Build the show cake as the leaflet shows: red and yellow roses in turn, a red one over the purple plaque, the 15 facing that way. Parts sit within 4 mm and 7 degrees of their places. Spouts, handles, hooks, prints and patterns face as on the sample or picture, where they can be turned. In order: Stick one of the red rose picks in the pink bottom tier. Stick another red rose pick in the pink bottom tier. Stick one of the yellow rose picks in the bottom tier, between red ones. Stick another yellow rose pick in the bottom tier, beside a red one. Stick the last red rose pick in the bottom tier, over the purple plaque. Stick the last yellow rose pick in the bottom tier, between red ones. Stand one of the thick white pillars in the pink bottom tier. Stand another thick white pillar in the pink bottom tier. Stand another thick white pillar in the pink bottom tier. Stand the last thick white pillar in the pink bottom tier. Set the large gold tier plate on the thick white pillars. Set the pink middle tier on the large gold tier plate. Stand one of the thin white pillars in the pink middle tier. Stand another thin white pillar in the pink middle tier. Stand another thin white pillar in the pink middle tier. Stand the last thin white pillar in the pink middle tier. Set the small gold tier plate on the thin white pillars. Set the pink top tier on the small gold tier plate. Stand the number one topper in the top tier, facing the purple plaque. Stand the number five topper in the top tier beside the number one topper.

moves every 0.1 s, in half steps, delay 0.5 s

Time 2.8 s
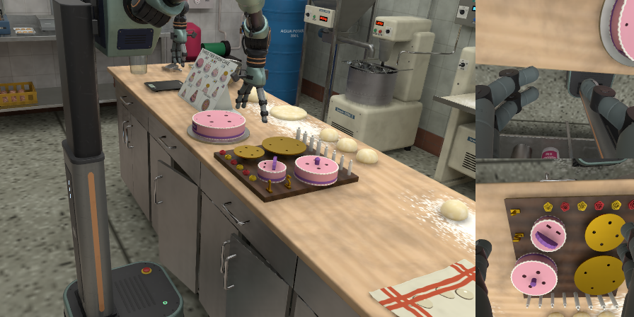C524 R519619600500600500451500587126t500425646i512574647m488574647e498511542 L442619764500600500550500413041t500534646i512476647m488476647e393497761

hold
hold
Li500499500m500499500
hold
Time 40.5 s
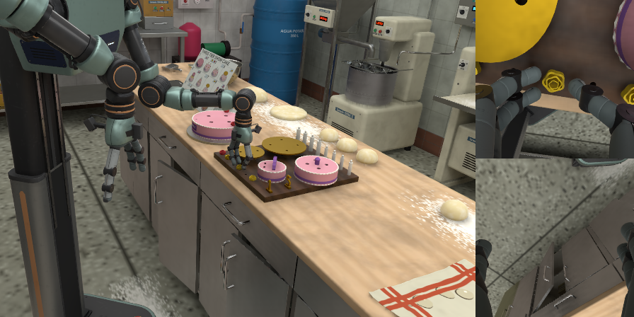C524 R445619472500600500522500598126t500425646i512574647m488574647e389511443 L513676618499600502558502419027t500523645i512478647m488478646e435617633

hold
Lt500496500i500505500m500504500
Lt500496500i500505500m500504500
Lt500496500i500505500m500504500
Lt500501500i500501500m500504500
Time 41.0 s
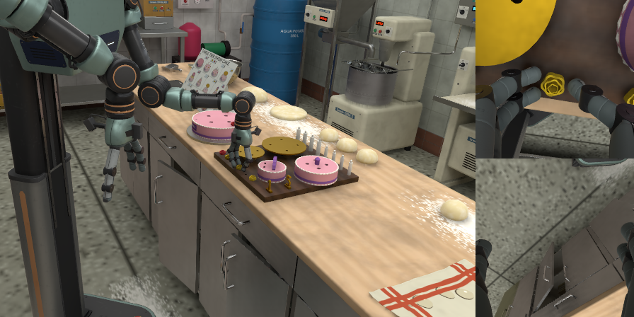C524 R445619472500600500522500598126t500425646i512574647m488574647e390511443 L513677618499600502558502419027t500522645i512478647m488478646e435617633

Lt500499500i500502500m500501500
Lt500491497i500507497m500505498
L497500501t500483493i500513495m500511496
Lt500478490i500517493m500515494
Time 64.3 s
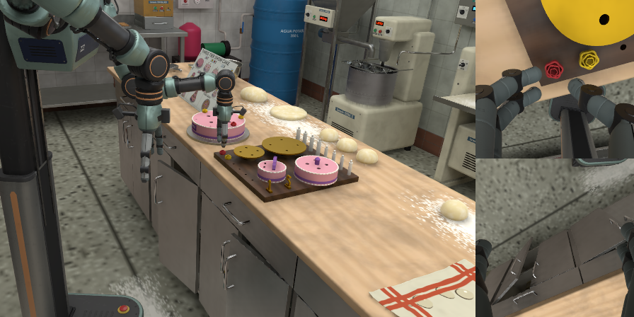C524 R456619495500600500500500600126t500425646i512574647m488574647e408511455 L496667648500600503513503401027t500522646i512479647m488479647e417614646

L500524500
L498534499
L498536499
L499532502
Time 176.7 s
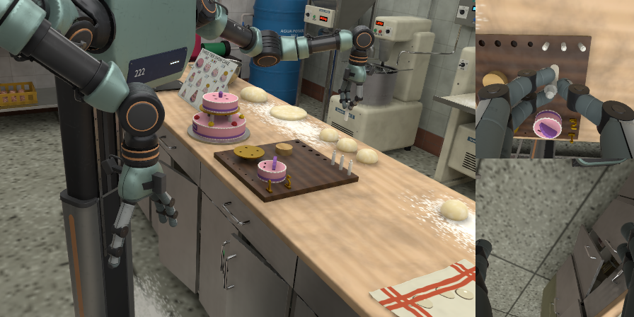C524 R466619418500600500547500588126t500425646i512574647m488574647e405511405 L605619632498600505544505410000t500509645i512492647m488492646e528574631

B499500503
B495499513
B490498526
B485496540
B480495551
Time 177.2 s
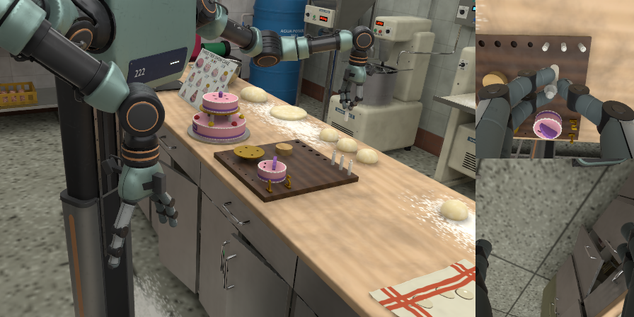C524 R466619418500600500547500588126t500425646i512574647m488574647e405511405 L606620632498600505544505410000t500509645i512492647m488492646e528574631

B476494560
B474493568
B473493572
B473493572
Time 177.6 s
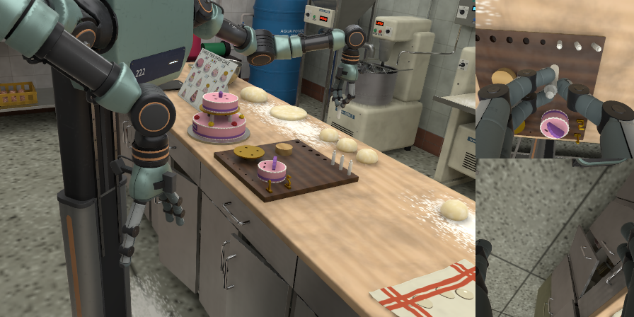C524 R470619421500600500542500591126t500425646i512574647m488574647e408511405 L598620642498600505549505413000t500509645i512492647m488492646e522574636

B474493570
B475493566
B478494560
B481495550
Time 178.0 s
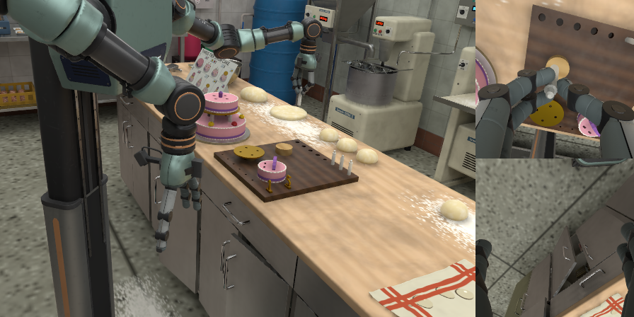C524 R481619434500600500524500597126t500425646i512574647m488574647e422511405 L563620676497600504564505424000t500509645i512492647m488492646e493574653

B485496539
B490497526
B496499512
hold
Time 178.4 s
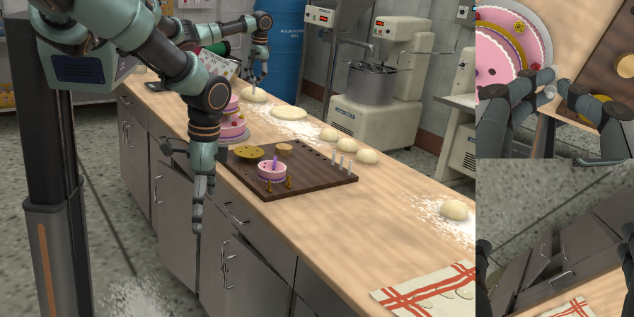C524 R490619449500600500503500600126t500425646i512574647m488574647e440511409 L521620703496600503579505439000t500509645i512492647m488492646e456574666

hold
hold
hold
hold
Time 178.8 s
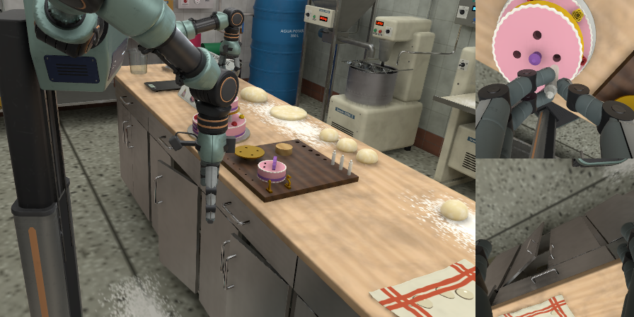C524 R493619457500600500493500600126t500425646i512574647m488574647e449510413 L496620713496600503585505447000t500509645i512492647m488492646e433574670

hold
L496498499
hold
hold
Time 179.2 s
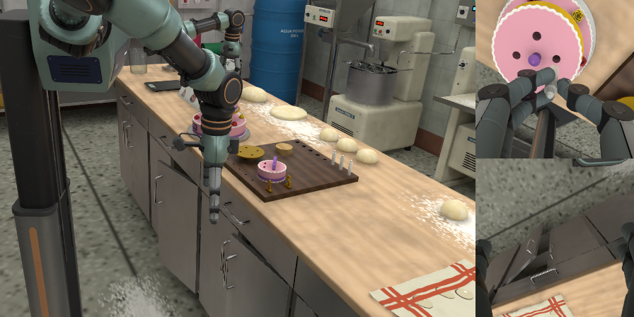C524 R494619457500600500493500600126t500425646i512574647m488574647e449511413 L498620713496600503585505447000t500509645i512492647m488492646e433575670

L501514499
L503528497503500500500
L501534496
L500530497504500498500
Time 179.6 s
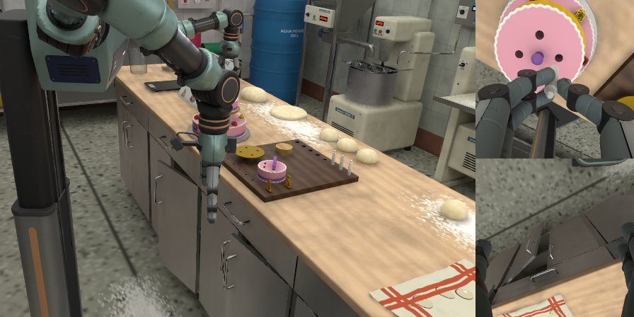C524 R493619457500600500493500600126t500425646i512574647m488574647e449511413 L497620713496600503585505447000t500509645i512492647m488492646e432574670

L500516497
hold
hold
hold
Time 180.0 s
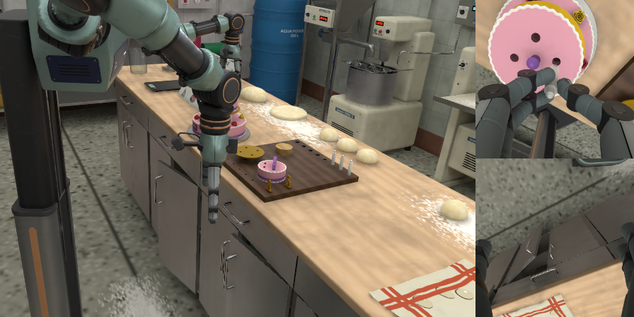C524 R494619457500600500493500600126t500425646i512574647m488574647e449511413 L498624713496600504585506447000t500509645i512492647m488492646e433576669

hold
hold
hold
L496496499
hold
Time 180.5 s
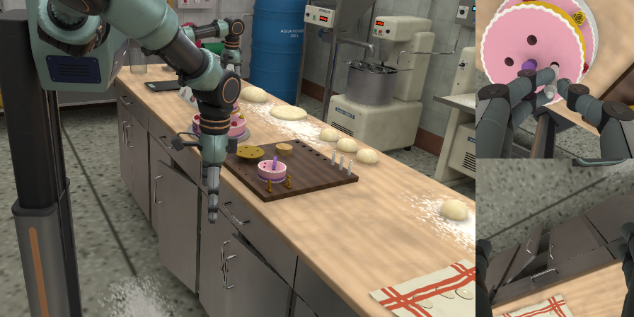C524 R494619457500600500493500600126t500425646i512574647m488574647e449511413 L498628712497600505585506448000t500509645i512492647m488492646e433578668

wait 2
L499506499500498503500
L499514499
L499514499500500500500
L497510500
L496510499
L497510497
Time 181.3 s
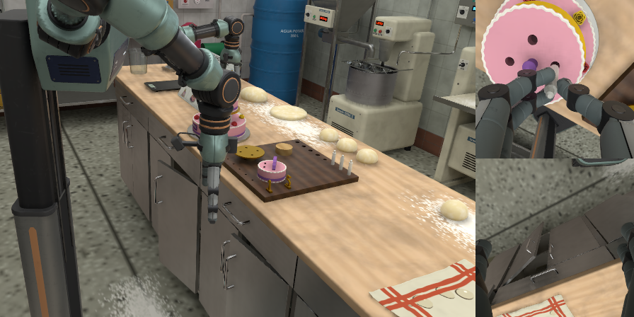C524 R494619457500600500493500600126t500425646i512574647m488574647e449511413 L498627712496600505585506448000t500509645i512492647m488492646e432578668

hold
hold
L497502500
hold
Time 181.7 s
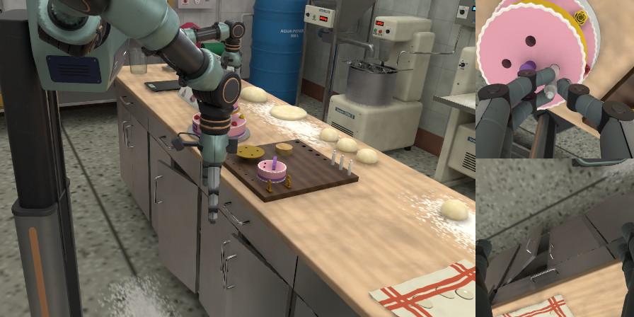C524 R494619457500600500493500600126t500425646i512574647m488574647e449511413 L498631713496600505585507448000t500509645i512492647m488492646e434579667

hold
L496506499
L496512499
L499516499
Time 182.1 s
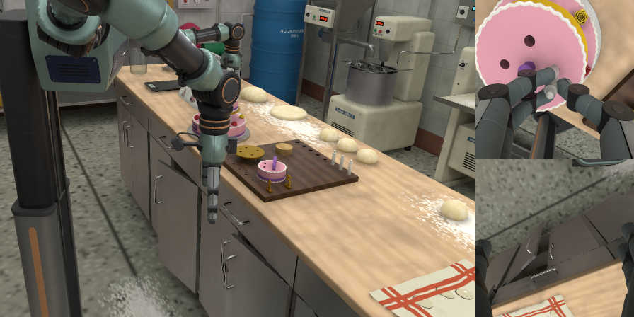C524 R494619457500600500493500600126t500425646i512574647m488574647e449511413 L498632712496600505585507448000t500509645i512492647m488492646e434579667

L499518499
L499518499
L497516500
L497510500
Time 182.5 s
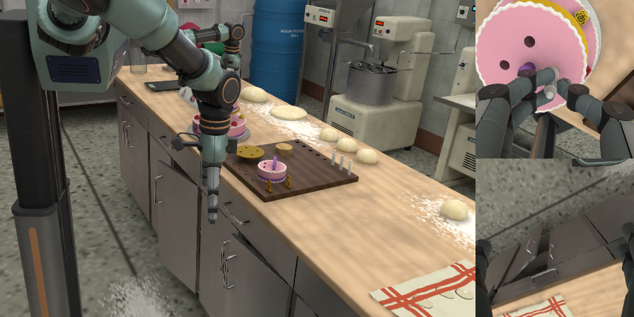C524 R494619457500600500493500600126t500425646i512574647m488574647e449511413 L498632712496600505585506448000t500509645i512492647m488492646e434579667

hold
hold
hold
L496510499
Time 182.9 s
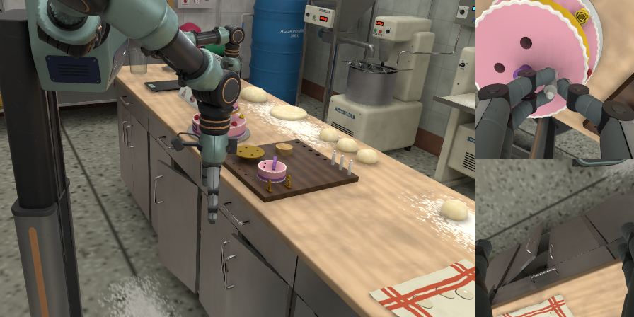C524 R494619457500600500493500600126t500425646i512574647m488574647e449511413 L498636712496600505585507448000t500509645i512492647m488493646e434580666

L496512499
L497512500
L497512500
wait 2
Lt500493497i500506497m500506498
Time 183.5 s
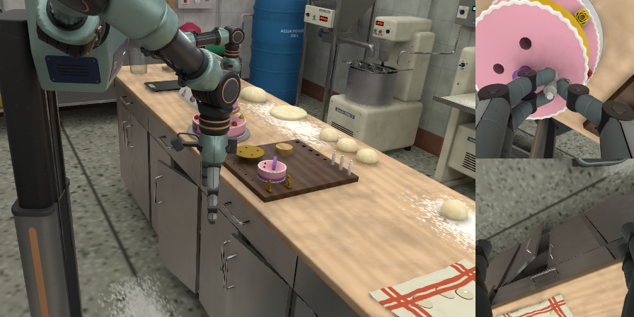C524 R494619456500600500493500600126t500425646i512574647m488574647e449511413 L498636712496600506585506448000t500509645i512492646m488493646e434581666

Lt500499499i500500499m500500499
Lt500506501i500493500m500493501
Lt500509501i500491501m500491501
Lt500509501i500491501m500490501
Lt500505501
Lt500502500i500498500m500498500
hold
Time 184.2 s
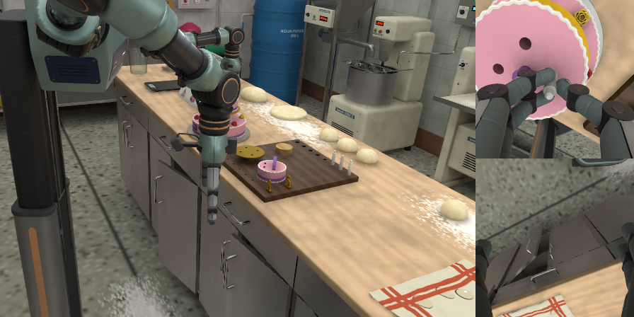C524 R494619456500600500493500600126t500425646i512574647m488574647e449511413 L498636712496600506585507448000t500509644i512492646m488492646e434581666

Li500501500
L497500497
L497504500
L497506500
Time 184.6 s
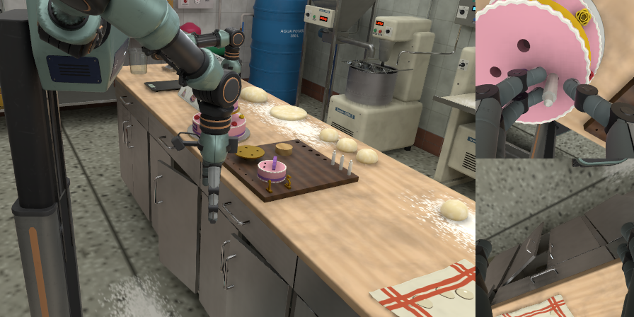C524 R494619457500600500493500600126t500425646i512574647m488574647e449511413 L498638713495600505585507448018t500518646i512483647m488483646e434581666

L499504499
hold
hold
hold
